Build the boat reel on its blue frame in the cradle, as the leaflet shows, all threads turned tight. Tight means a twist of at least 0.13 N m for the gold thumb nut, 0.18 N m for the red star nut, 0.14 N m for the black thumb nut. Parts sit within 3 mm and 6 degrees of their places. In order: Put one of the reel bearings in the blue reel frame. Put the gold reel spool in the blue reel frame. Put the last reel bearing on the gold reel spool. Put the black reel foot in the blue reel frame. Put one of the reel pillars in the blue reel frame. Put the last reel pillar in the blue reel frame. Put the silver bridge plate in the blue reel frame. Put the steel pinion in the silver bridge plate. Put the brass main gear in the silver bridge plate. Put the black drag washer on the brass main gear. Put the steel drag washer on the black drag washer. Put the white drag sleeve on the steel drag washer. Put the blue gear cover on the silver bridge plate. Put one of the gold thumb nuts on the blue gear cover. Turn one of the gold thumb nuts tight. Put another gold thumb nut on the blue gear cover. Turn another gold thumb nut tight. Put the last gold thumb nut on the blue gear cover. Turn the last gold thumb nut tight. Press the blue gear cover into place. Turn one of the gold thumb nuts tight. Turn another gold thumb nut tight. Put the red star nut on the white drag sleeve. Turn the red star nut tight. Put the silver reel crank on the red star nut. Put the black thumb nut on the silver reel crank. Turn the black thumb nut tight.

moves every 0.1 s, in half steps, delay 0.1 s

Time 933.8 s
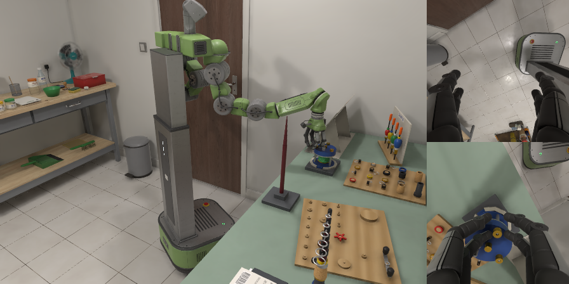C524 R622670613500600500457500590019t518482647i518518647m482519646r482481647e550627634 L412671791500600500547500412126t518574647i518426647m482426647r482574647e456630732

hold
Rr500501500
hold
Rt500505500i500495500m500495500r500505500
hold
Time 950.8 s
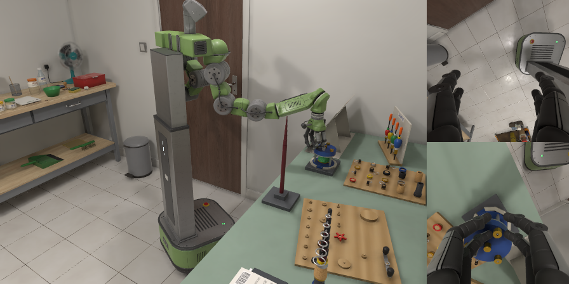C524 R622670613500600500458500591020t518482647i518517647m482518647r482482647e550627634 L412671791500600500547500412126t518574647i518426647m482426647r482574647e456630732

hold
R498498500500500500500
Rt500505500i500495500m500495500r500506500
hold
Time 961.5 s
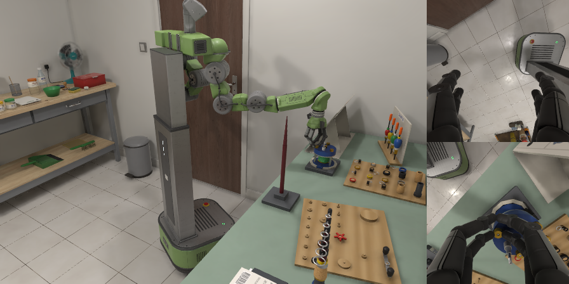C524 R625670619500600500600500506000t518491644i518505643m482515646r482486646e551615637 L412671791500600500547500412126t518574647i518426647m482426647r482574647e456630732

R506498498500564500500t500496501i500506502m500498499r500501499
R500498498500526498500t500495501i500508502m500501500r500499500
Rt500495501i500509502m500502501r500497501
Rt500496501r500497501
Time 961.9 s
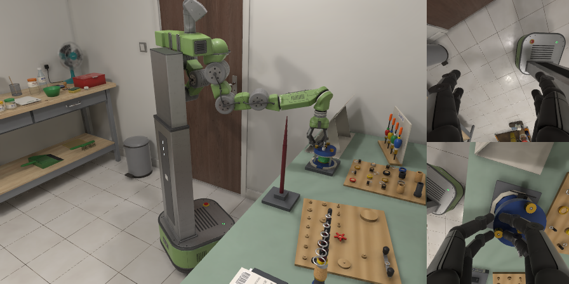C524 R627670619500600500595500468009t518486646i518511645m482516646r482485646e552614637 L412671791500600500547500412126t518574647i518426647m482426647r482574647e456630733

Rr500497501
R498498502500492500500m500501500
R492498502500456500500r500499500
R486498502500418500500
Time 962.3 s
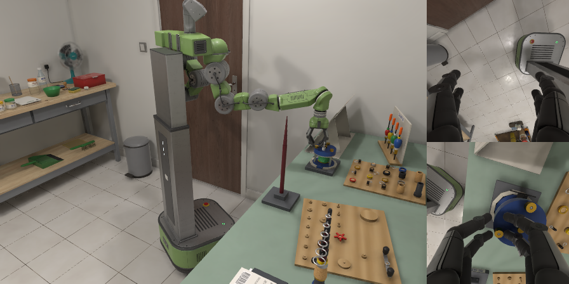C524 R627670619500600499595500470019t518482647i518517647m482518647r482482647e552614637 L412671791500600500547500412126t518574647i518426647m482426647r482574647e456630733

R480498498500398500500
R480498496500392500500
R482498494500392502500m500499500
R486500492500392502500
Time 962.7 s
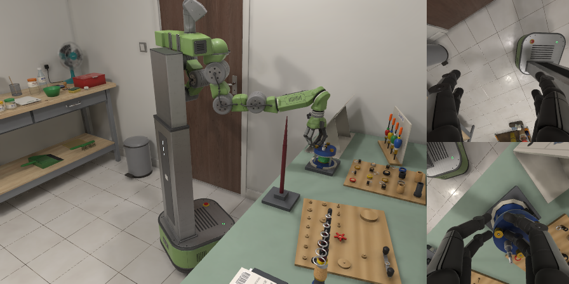C524 R624670619501600500590500544019t518482647i518518647m482519647r482482647e549619637 L412671791500600500547500412126t518574647i518426647m482426647r482574647e456630733

R488498488500392500500
R490500486500392500500e496526494
R492498484500392500500e502526494 Le500502500
R494498484500392500500e506524492 Le500498500
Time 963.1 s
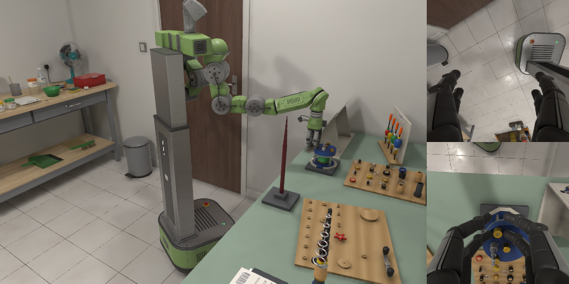C524 R622670617500600500542500591019t518482647i518518647m482518647r482482647e548623636 L412671791500600500547500412126t518574647i518426647m482426647r482574647e456631733

R498496484500392500500
R500500486498400500500
R500498492500436500500
R498498496500474500500
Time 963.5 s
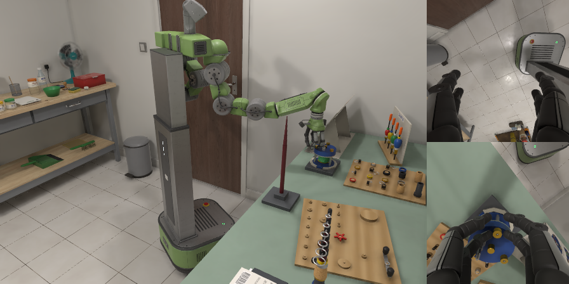C524 R622670613500600500462500592019t518482647i518518647m482518647r482482647e550627634 L412671791500600500547500412126t518574647i518426647m482426647r482574647e456630733

hold
R498498500
Rt500503500i500497500m500497500r500503500
Rt500505500i500495500m500494500r500505500
Rr500505500
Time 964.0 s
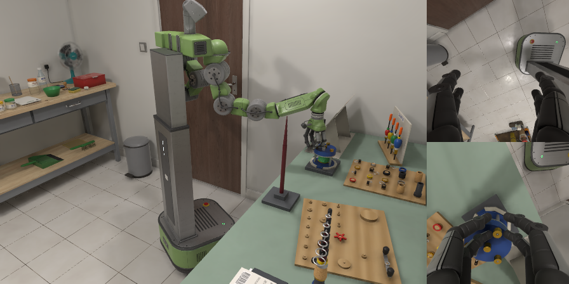C524 R622670613500600500457500590019t518483647i518517647m482517647r482482647e550627634 L412671791500600500547500412126t518574647i518426647m482426647r482574647e456630733

Rt500501499i500498499m500497499r500503499
Rt500503498i500494497m500493496r500508496
Rt500506497i500490495m500488494r500513494
Rm500488494r500513494
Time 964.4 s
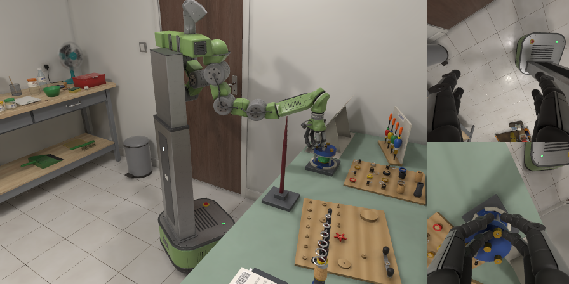C524 R622670613500600500457500590007t518488645i518511645m482514646r482484647e550627634 L412671791500600500547500412126t518574647i518426647m482426647r482574647e456630732

Rr500513495
hold
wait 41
R496496502500508500500
R496496508500544500500
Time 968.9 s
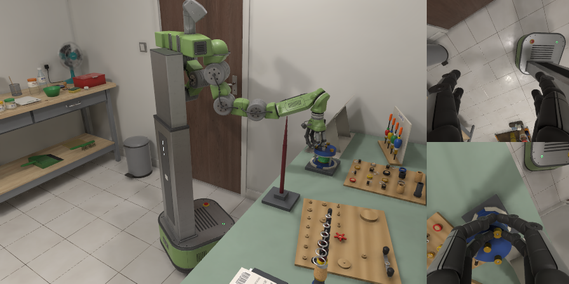C524 R622670613500600500458500591000t518492644i518505642m482513646r482485646e550627634 L412671791500600500547500412126t518574647i518426647m482426647r482574647e456630732

R494496512500582498500
R496496516500602498500
R498496516500608500500
R502498516500608500500
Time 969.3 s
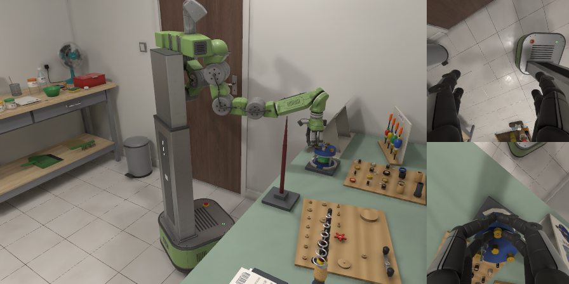C524 R621670615500600500505500600000t518492644i518505642m482514646r482485646e549625635 L412671791500600500547500412126t518574647i518426647m482426647r482574647e456630732

R504498516500608500500e500482506
R508498512500608500500e504486504
R510498510500608498500
R510498508500608498500
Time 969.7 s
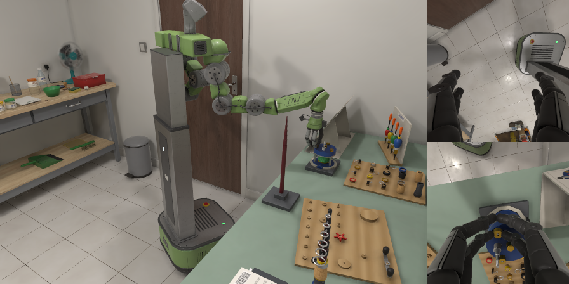C524 R623670618500600499580501560000t518492644i518505642m482514646r482485646e550620637 L412671791500600500547500412126t518574647i518426647m482426647r482574647e456630732

R512498506502608498500
R512498502502608500500
R512498500500602500500m500488496r500511496
R506498500500564500500t500499500i500502501m500491497r500507497
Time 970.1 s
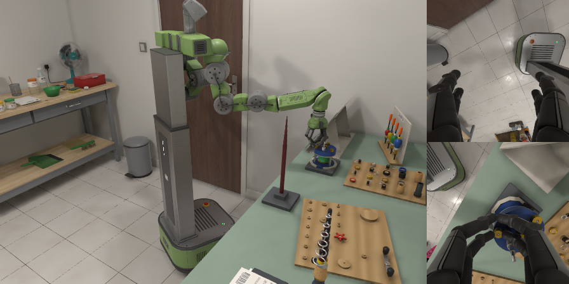C524 R626670619500600500600500497000t518492644i518505642m482514646r482486646e551615637 L412671791500600500547500412126t518574647i518426647m482426647r482574647e456630732

R500498500500526498500t500494502i500508503m500498500r500501500
Rt500491503i500512504m500502501r500496501
R496498500500500500500i500511503m500503500r500496501
Rt500495501i500507502r500496501
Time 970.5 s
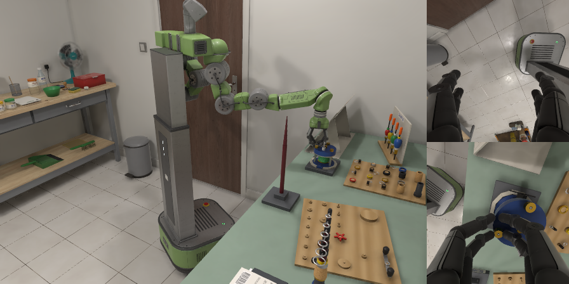C524 R627670619500600500595499468008t518487645i518511645m482516647r482485646e552613636 L412671791500600500547500412126t518574647i518426647m482426647r482574647e456630732

R498498500500492500500m500502500
R492498502500456500500m500501500r500499500
R486498502500418500500m500500501
R482498500500396500500m500499500e488528502
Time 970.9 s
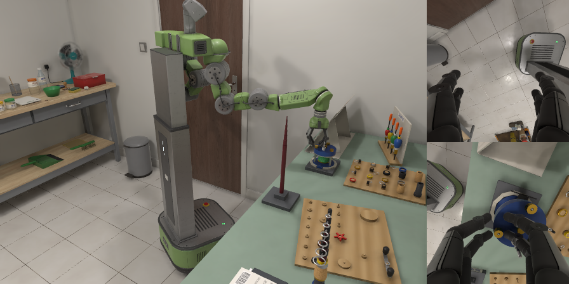C524 R627670619500600500598500480020t518482646i518518647m482519647r482482647e552614637 L412671791500600500547500412126t518574647i518426647m482426647r482574647e456630732

R482496496500392500500m500499500e488530500 Le500502500
R482498494500392500500
R484498490500392500500
R486502488500392500500
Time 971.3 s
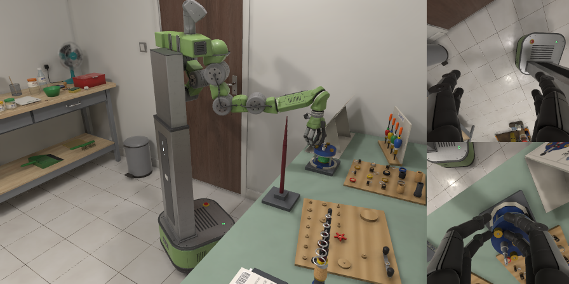C524 R623670618500600500580500561020t518482646i518518647m482518647r482482647e549621636 L412671791500600500547500412126t518574647i518426647m482426647r482574647e456630732

R490498486500392500500
R492498486500394500500
R494498484498392500500
R498498484498392500500
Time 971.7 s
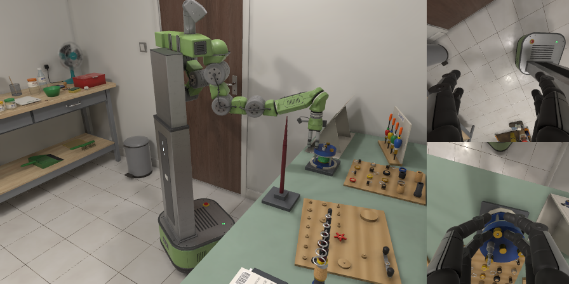C524 R621670615500600500515500599020t518482646i518518647m482518647r482482647e549624635 L412671791500600500547500412126t518574647i518426647m482426647r482574647e456630732

R500498484498400500500e510520492 Le500498500
R500498490500436500500e508514494
R498498496500474500500e502504498
hold
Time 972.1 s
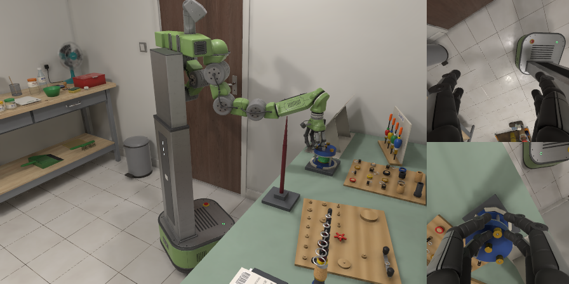C524 R622670613500600500460500591020t518482646i518518647m482518647r482482647e550627634 L412671791500600500547500412126t518574647i518426647m482426647r482574647e456630732

hold
hold
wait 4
Rt500505500i500495500m500494500r500505500
hold
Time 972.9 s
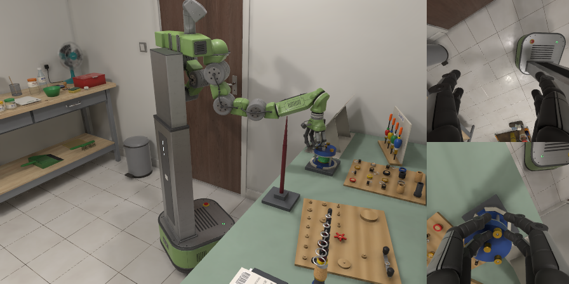C524 R621670613500600500458500591020t518482646i518518647m482518647r482482647e550627634 L412671791500600500547500412126t518574647i518426647m482426647r482574647e456630732

Rt500505500i500495500r500505500
Rt500501499i500497498m500497498r500504498
Rt500503498i500494497m500492496r500509496
R498498500t500506497i500490495m500487494r500514494
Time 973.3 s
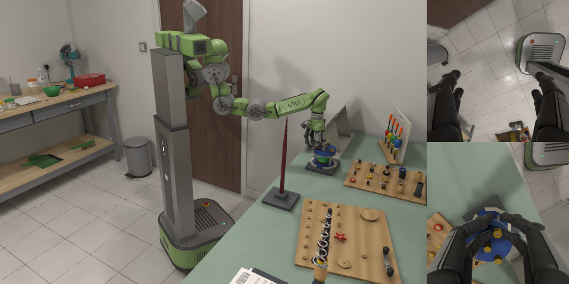C524 R621670613500600500458500591009t518487646i518512646m482514647r482484647e550627634 L412671791500600500547500412126t518574647i518426647m482426647r482574647e456630732

R496498504500524500500i500491496
R496496510500564500500
R496496514500594500500i500497499
R498496516500606500500t500499500i500502501m500492497r500508497
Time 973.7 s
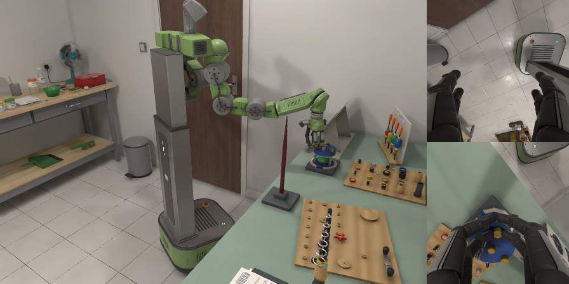C524 R621670614500600500486500599000t518492644i518505642m482514646r482485646e549626634 L412671791500600500547500412126t518574647i518426647m482426647r482574647e456630732

R500498516500608498500t500496502i500506503m500496499r500503499e496486506
R504498516500608498500e502490506
R506498514500608500500t500499500i500499500m500492497r500508497
R508498510502610500500t500504498i500493497m500487495r500513495
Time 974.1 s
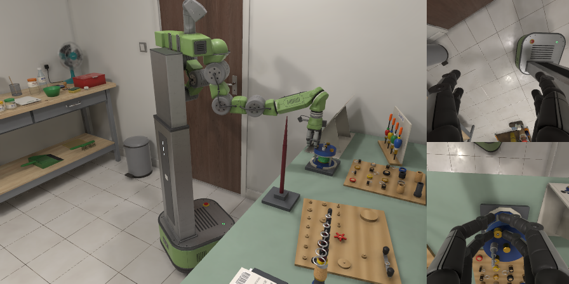C524 R622670617500600499559500581005t518488646i518510645m482514647r482485646e549623636 L412671791500600500547500412126t518574647i518426647m482426647r482574647e456630732

R510498508502608500500
R512498506500608500500
R514500502500608500500i500498499r500511496
R514500500500608498500t500496501i500506502m500496498r500502499
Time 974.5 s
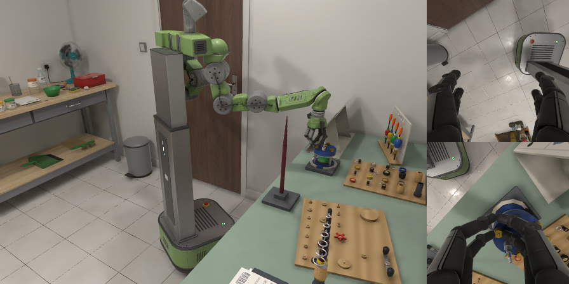C524 R625670619500600500599500516000t518491644i518505643m482514646r482487646e550617637 L412671791500600500547500412126t518574647i518426647m482426647r482574647e456630732

R510500498500584498500i500507503m500497499r500501500
R502500498500544500500t500494502i500509503m500499499r500499500
Rt500494502i500509502m500502500r500497501
Rt500495502i500507502m500502500r500496501
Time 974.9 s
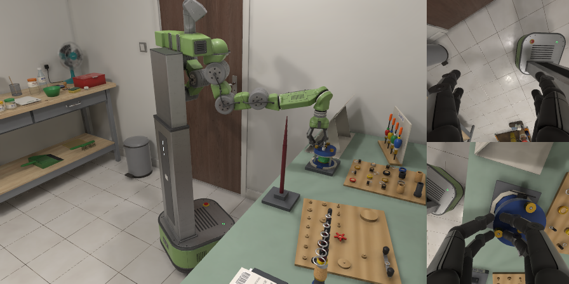C524 R627670619500600500595500468009t518486645i518512645m482516647r482486646e552613636 L412671791500600500547500412126t518574647i518426647m482426647r482574647e456630732

R498498500i500505501m500502500
hold
R494498502500476498500
R488498502500436500500
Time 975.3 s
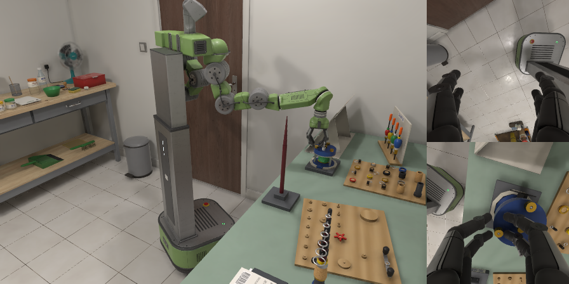C524 R627670619500600500597500474019t518482647i518518647m482518647r482482647e552613636 L412671791500600500547500412126t518574647i518426647m482426647r482574647e456630732

R484498500500404500500e490526502
R482498498500394500500e490528500
R482498496500392500500e490528500 Le500502502
R484496492500392500500
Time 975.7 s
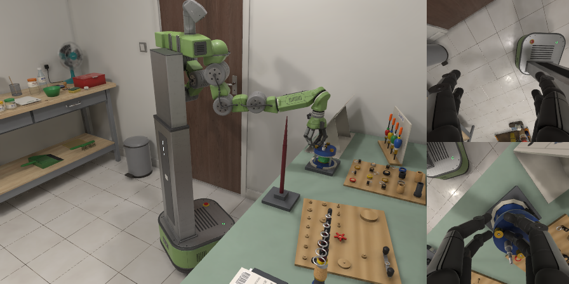C524 R624670618500600500590500544019t518482647i518518647m482518647r482482647e549619637 L412671791500600500547500412126t518574647i518426647m482426647r482574647e456631733

R484500490500392500500
R486500488500392500500
R490498484498392500500
R494498484498392500500
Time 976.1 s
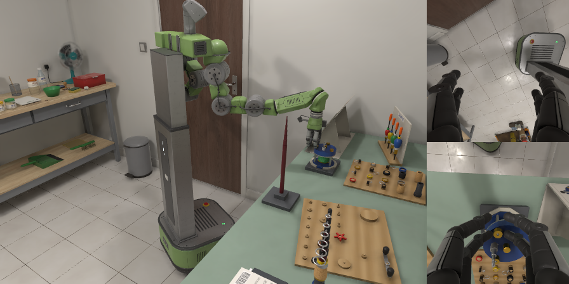C524 R621670616500600500542500591019t518482647i518518647m482518647r482482647e548622636 L412671791500600500547500412126t518574647i518426647m482426647r482574647e456630733

R498498484500394500500
R500498484500392500500
R500498488500414500500
R498498494500456500500
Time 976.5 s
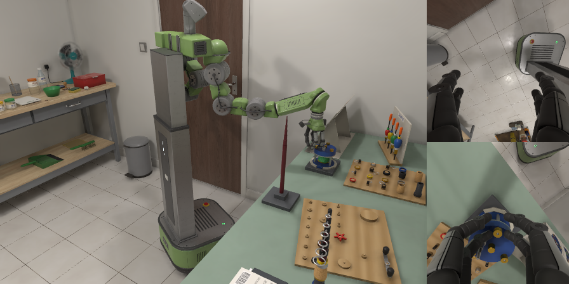C524 R621670613500600500467500595019t518482647i518518647m482518647r482482647e549625634 L412671791500600500547500412126t518574647i518426647m482426647r482574647e456630733

hold
hold
hold
Rt500506500i500495500m500495500r500505500
hold
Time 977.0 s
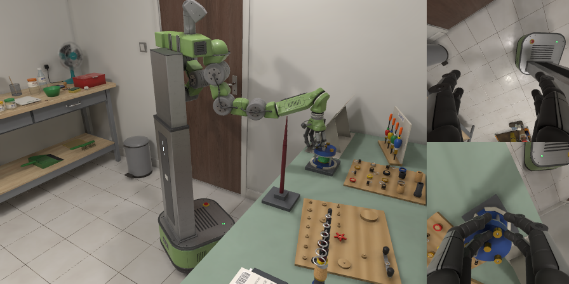C524 R621670613500600500457500590019t518482647i518518647m482518647r482482647e550626634 L412671791500600500547500412126t518574647i518426647m482426647r482574647e456630733

Ri500495500m500495500r500506500
Rt500502499i500497499m500498499r500504498
R498500504500524500500i500498500m500497500r500504499e500502502
R496500510500564500500m500496500r500505499
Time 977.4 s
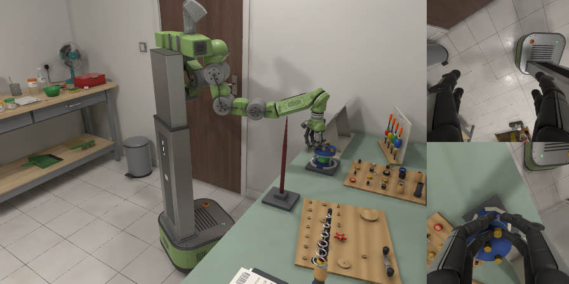C524 R621670613500600500459500591008t518488647i518513646m482515647r482484647e550626634 L412671791500600500547500412126t518574647i518426647m482426647r482574647e456630733

R496498516500594500500t500499500r500505499
R496498518500606500500m500495499r500506499
R500500518500608500500m500494498
R504500516500608500500r500507498e500482506
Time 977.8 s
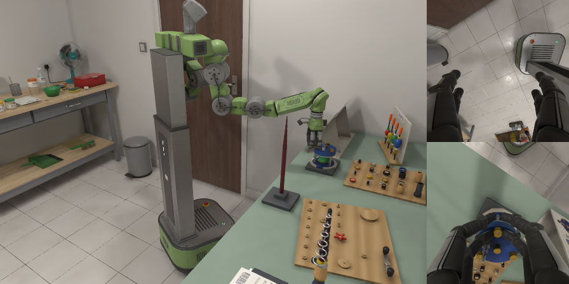C524 R621670615500600500514500599008t518488646i518512647m482515648r482485648e548624635 L412671791500600500547500412126t518574647i518426647m482426647r482574647e456630733

R506498514500608500500m500494498r500508498e504484504
R508498512500608500500e506484504
R510498508500608500500m500493497r500509497
R512498506502608500500m500492497
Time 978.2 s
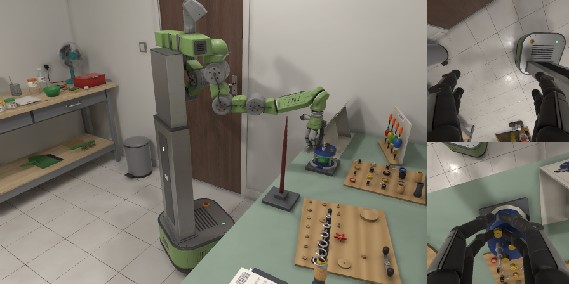C524 R623670618500600499580500561008t518488646i518512647m482515648r482485648e549620637 L412671791500600500547500412126t518574647i518426647m482426647r482574647e456630732

R514498504500608498500m500491497r500509497
R514498500500608498500m500490497r500509497
R510498498500584498500t500494501i500506500m500497497r500503497e510490498
R504498498500544500500t500494500r500502496e506500498
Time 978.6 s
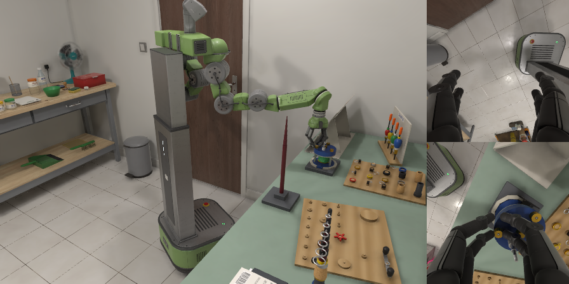C524 R627670619500600500598500479008t518488646i518512647m482515648r482486648e552614636 L412671791500600500547500412126t518574647i518426647m482426647r482574647e456630732

Rt500495500m500497496r500501496
Rm500497497
Rr500500499
hold
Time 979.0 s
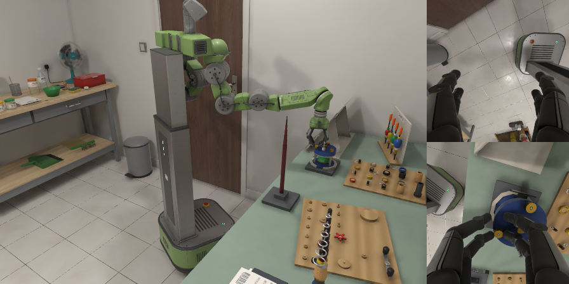C524 R627670619500600500595500469020t518482646i518518647m482516645r482485644e552615636 L412671791500600500547500412126t518574647i518426647m482426647r482574647e456630732

R494498500500476500500m500498499r500499501
R486498502500432500500m500499500r500498502
R482498500500400500500r500497502
R480498498500388500500m500500501
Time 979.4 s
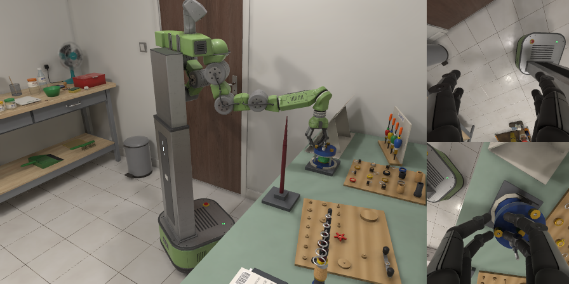C524 R626670619500600500600500499020t518482646i518518647m482516645r482484646e552616637 L412671791500600500547500412126t518574647i518426647m482426647r482574647e456630732

R480498494500386500500m500500501
R482500492500386500500
R486500490500386500500m500501501e496530496 Le500498500
R488500486500386500500
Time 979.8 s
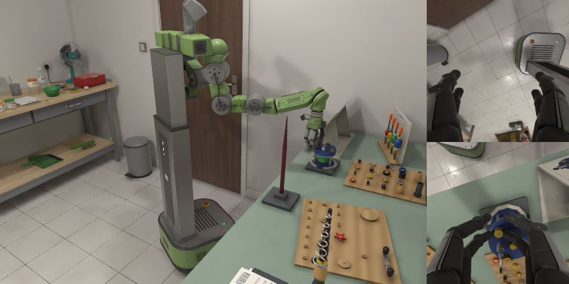C524 R622670618500600500569500572020t518482646i518518647m482517646r482482646e549621636 L412671791500600500547500412126t518574647i518426647m482426647r482574647e456630732

R492498484500386500500
R494498482500386502500m500501500
R498498486498410500500
R498498494500454500500
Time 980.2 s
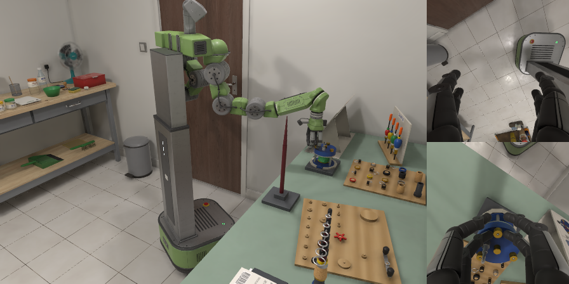C524 R621670614500600500495500600020t518482646i518518647m482518646r482482646e549625635 L412671791500600500547500412126t518574647i518426647m482426647r482574647e456630732

R498498500500486500500
hold
hold
R498500500
R500502500t500502500i500497500m500498500r500502500
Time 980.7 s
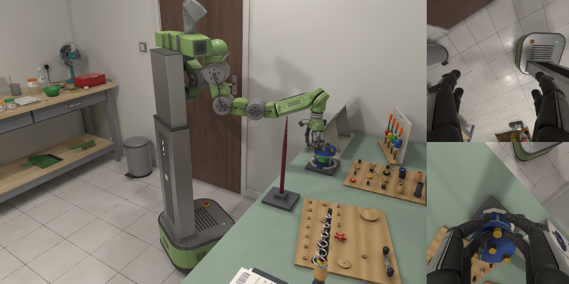C524 R621670614500600500483500599020t518482646i518518647m482518646r482482646e549626634 L412671791500600500547500412126t518574647i518426647m482426647r482574647e456630732

Rt500505500i500494500m500496500r500504500
hold
Rt500505500i500494500m500496500r500499500
Rt500505500i500494500m500500501r500499500
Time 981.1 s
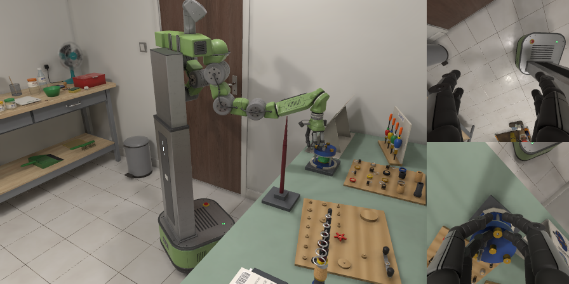C524 R622670614500600500483500599012t518486646i518514647m482516647r482484647e550626634 L412671791500600500547500412126t518574647i518426647m482426647r482574647e456630732

Ri500494500m500501500
Rt500505500i500494500
Rt500505500i500495499m500500499
hold
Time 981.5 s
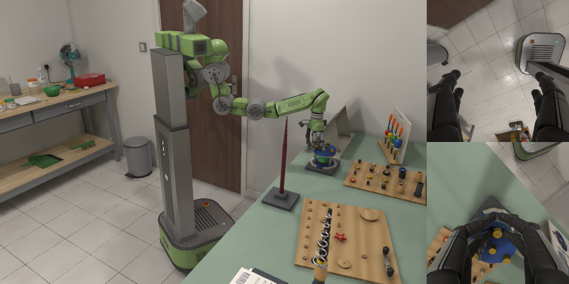C524 R622670614500600500483500599000t518492646i518507647m482516647r482482647e550626634 L412671791500600500547500412126t518574647i518426647m482426647r482574647e456630732

Rt500502499i500495498m500496499r500504499
Rt500503498i500493497m500493498r500507498
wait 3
R496498502500506500500
R496498506500532500500
R498498510500562500500
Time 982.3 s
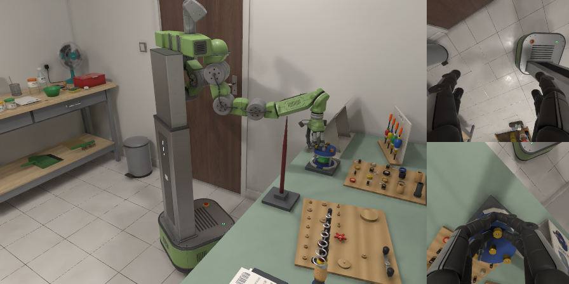C524 R622670614500600500485500599000t518493646i518505647m482514646r482484646e550626635 L412671791500600500547500412126t518574647i518426647m482426647r482574647e456630732

R498496512500576500500
R500496512500574500500t500503499
R498498508500548500500
hold
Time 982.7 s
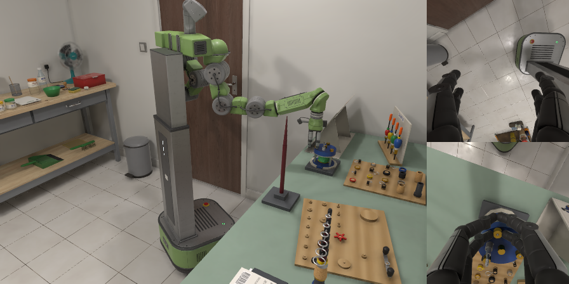C524 R622670616500600500532500595000t518493646i518505647m482514646r482484646e549623636 L412671791500600500547500412126t518574647i518426647m482426647r482574647e456630732

Ri500495498
R498498500500500498500t500502499
hold
R498498500500500500500
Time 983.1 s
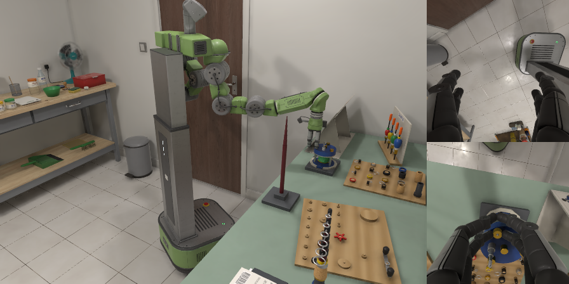C524 R622670616500600500540500592000t518493647i518505647m482514646r482484647e549623636 L412671791500600500547500412126t518574647i518426647m482426647r482574647e456630732

hold
hold
hold
Rt500499499i500500499m500497499r500504499
Rt500493500i500508500m500501500r500501500
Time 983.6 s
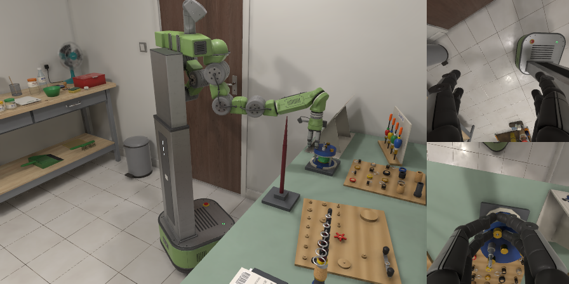C524 R622670616500600500540500592000t518492646i518505647m482514646r482484647e549623636 L412671791500600500547500412126t518574647i518426647m482426647r482574647e456630732

Rt500489500i500514500m500504500r500498500
hold
Rt500495500m500503500
R496498500500496500500e500508500
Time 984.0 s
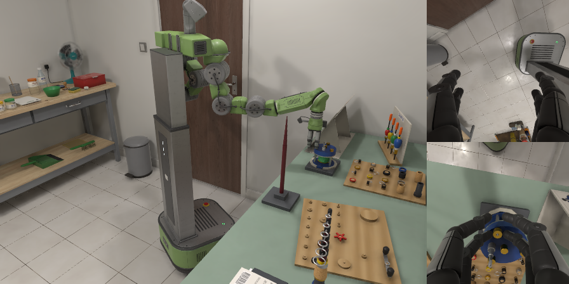C524 R622670616500600500540500592019t518482646i518517647m482517646r482482647e549623636 L412671791500600500547500412126t518574647i518426647m482426647r482574647e456630732

R496496496500468500500i500501500e502512498
R496496490500438500500t500501500
R496496488500424500500i500499500
R496500488500426500500t500502500i500497500m500498500r500503500
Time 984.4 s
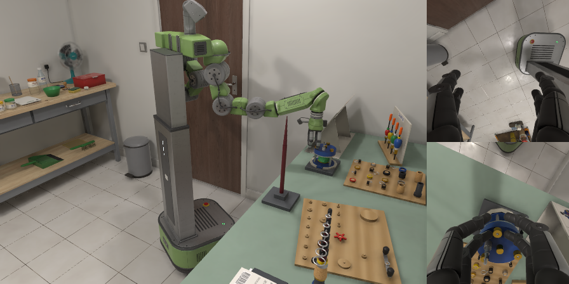C524 R621670615500600500505500600020t518482646i518519647m482518646r482482647e549625635 L412671791500600500547500412126t518574647i518426647m482426647r482574647e456631733

R498500492500452500500t500504500i500495500m500496500r500505500
Rt500504500i500495500
Rt500504500i500495500m500495500r500501500
R498498502500500498500t500504500i500495500m500500501
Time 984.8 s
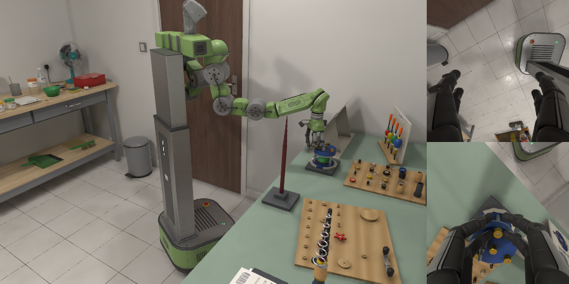C524 R622670614500600500484500599011t518486646i518514647m482516647r482484647e550626634 L412671791500600500547500412126t518574647i518426647m482426647r482574647e456631733

Rt500504500i500495500m500501500
R498498500500500500500t500504500i500495500
R498498500t500504500i500495500m500500499
Rt500504501i500495500
